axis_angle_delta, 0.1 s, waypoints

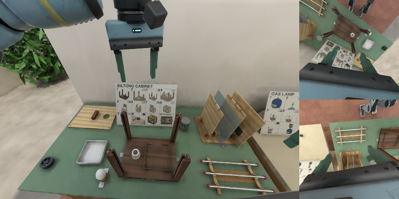R 265 -467 379, 0 2 -100, 1 100 2, 110. L 425 -4 522, 0 0 -100, -15 99 0, 70. Base. Head -6 40. Camera 153 -9 662, 76 -7 -65, -10 -100 0

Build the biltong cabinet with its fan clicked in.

right position: -0.1 0.0 0.0; rotation: -0.60 0.80 0.00 0.1
left position: -0.8 2.1 -2.6; rotation: -0.01 0.01 1.00 5.1; gripper: 6.8
base: 0.0 0.0 0.0
head: 0.0 0.1
